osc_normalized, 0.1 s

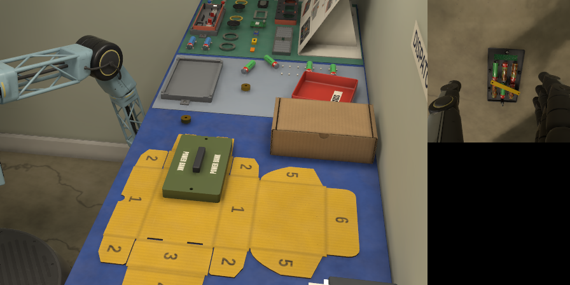R 646 274 129, 0 0 -100, 98 18 0, 152, tips 0 -93 176, 30 91 178, 0 91 178, -30 91 178. Base. Camera 179 -1348 1610, 34 75 -57, 91 -41 0

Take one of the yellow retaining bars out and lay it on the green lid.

[0.000, 0.000, -0.046, 0.000, 0.000, 0.000, -1.00, 0.000, 0.000, 0.000, 0.000, 0.000, 0.000, 0.000, 0.000, 0.000, 0.000, 0.000, 0.000, 0.000, 0.000, 0.000]
